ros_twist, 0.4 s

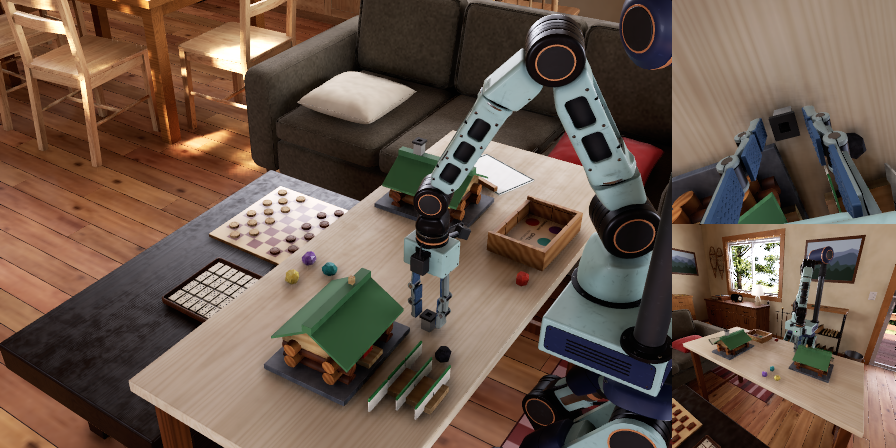R 342 146 43, 0 -1 -100, -100 6 0, 47. Base. Camera -267 1265 1093, 50 -67 -55, -81 -59 -3

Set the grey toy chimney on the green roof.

twist: {linear: {x: -0.001, y: 0.002, z: -0.001}, angular: {x: 0.00, y: 0.00, z: 0.00}}
gripper: {position: 0.018}
cmd_vel: {linear: {x: 0.000, y: 0.000}, angular: {z: 0.000}}
